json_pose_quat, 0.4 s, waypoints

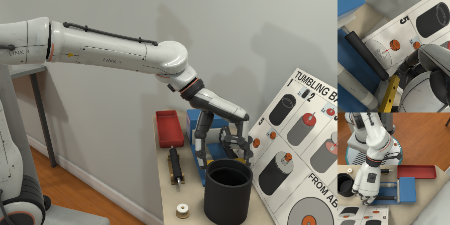R 499 264 61, 16 -37 -91, 92 39 1, 63, tips 22 8 177, 22 123 178, 9 61 101, -14 57 90, -30 56 81. Camera 535 -345 487, -27 86 -43, 96 29 -1
{"arm": {"position": [0.499, 0.264, 0.061], "rotation": [0.176, 0.540, 0.815, -0.113], "gripper": 0.063, "thumb": [0.022, 0.008, 0.177], "index": [0.022, 0.123, 0.178], "middle": [0.009, 0.061, 0.101], "ring": [-0.014, 0.057, 0.090], "little": [-0.030, 0.056, 0.081]}}

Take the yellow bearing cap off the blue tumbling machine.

{"arm": {"position": [0.499, 0.264, 0.064], "rotation": [0.175, 0.546, 0.811, -0.115], "gripper": 0.048, "thumb": [0.023, 0.044, 0.174], "index": [0.024, 0.091, 0.175], "middle": [0.009, 0.062, 0.094], "ring": [-0.014, 0.058, 0.083], "little": [-0.030, 0.058, 0.076]}}
